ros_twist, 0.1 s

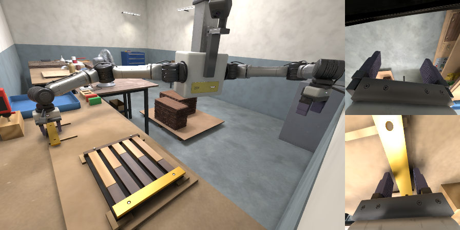R 92 -858 34, 1 0 -100, 31 -95 0, 50. L 577 203 209, 0 0 -100, 0 -100 0, 94. Base. Camera 910 -591 436, -83 37 -41, 39 92 5

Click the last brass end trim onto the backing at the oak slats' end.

right_twist: {linear: {x: 0.000, y: 0.000, z: 0.000}, angular: {x: 0.00, y: 0.00, z: 0.00}}
right_gripper: {position: 0.010}
left_twist: {linear: {x: 0.000, y: 0.000, z: 0.000}, angular: {x: 0.00, y: 0.00, z: 0.00}}
left_gripper: {position: 0.094}
cmd_vel: {linear: {x: 0.000, y: 0.000}, angular: {z: 0.00}}
